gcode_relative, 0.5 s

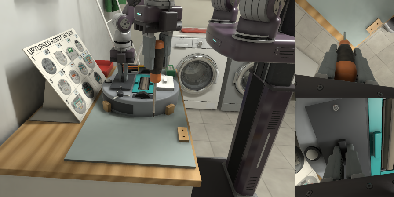R 514 78 102, 0 0 -100, -100 1 0, 11. L 381 432 286, 1 0 -100, -83 -56 0, 30. Base. Camera 386 914 436, 2 -89 -46, -100 -4 3

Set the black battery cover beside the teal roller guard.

T1 G91 G1 X-37.2 Y-3.6 Z38.2 A0.0 B0.0 C0.0 S0.4
T2 G91 G1 X0.0 Y0.0 Z0.0 A0.0 B0.0 C0.0 S20.5
